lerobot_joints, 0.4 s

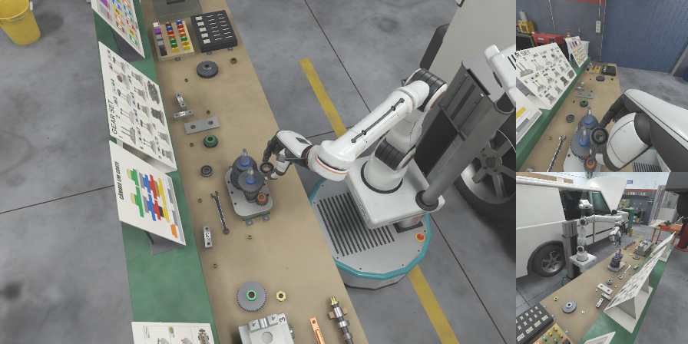R joints -27 1 87 -84 118 94, 575 47 1061, 46 -9 -89, -20 -98 -1, 23, tips 22 36 176, 21 97 178, 9 64 89, -15 60 80, -31 60 72. Torso joints 286. Base. Camera 790 641 2060, -15 -50 -85, -96 28 1
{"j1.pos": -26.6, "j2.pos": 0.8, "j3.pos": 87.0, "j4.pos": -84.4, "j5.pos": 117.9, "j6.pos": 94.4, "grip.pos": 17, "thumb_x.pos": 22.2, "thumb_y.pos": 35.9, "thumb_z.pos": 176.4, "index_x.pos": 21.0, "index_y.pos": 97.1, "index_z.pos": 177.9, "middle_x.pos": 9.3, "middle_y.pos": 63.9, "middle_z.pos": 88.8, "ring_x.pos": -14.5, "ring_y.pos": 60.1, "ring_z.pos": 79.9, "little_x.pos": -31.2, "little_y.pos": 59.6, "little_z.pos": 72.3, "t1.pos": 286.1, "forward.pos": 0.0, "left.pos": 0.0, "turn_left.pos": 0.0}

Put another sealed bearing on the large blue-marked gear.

{"j1.pos": -22.8, "j2.pos": 7.6, "j3.pos": 77.0, "j4.pos": -86.5, "j5.pos": 120.4, "j6.pos": 90.2, "grip.pos": 6, "thumb_x.pos": 23.0, "thumb_y.pos": 52.2, "thumb_z.pos": 172.3, "index_x.pos": 24.1, "index_y.pos": 81.2, "index_z.pos": 173.9, "middle_x.pos": 9.3, "middle_y.pos": 63.9, "middle_z.pos": 88.7, "ring_x.pos": -14.8, "ring_y.pos": 60.6, "ring_z.pos": 79.9, "little_x.pos": -30.5, "little_y.pos": 59.6, "little_z.pos": 72.1, "t1.pos": 286.1, "forward.pos": 0.0, "left.pos": 0.1, "turn_left.pos": 0.0}
